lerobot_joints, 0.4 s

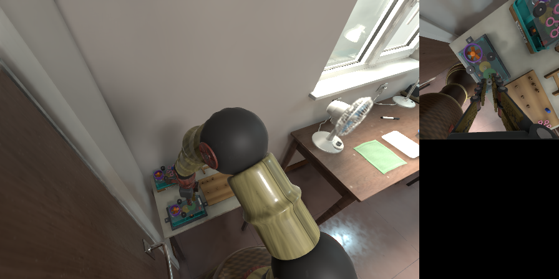R joints -26 10 39 105 0 27 133, 440 204 126, 0 0 -100, 96 -29 0, 12. Torso joints 267. Camera 54 180 977, 66 -12 -74, -17 -99 0
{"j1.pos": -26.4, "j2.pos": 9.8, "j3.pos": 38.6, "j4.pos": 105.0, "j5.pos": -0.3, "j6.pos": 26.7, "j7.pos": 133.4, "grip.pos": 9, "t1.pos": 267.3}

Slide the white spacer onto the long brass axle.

{"j1.pos": -26.4, "j2.pos": 12.1, "j3.pos": 39.9, "j4.pos": 103.9, "j5.pos": -0.3, "j6.pos": 24.1, "j7.pos": 133.4, "grip.pos": 0, "t1.pos": 267.3}
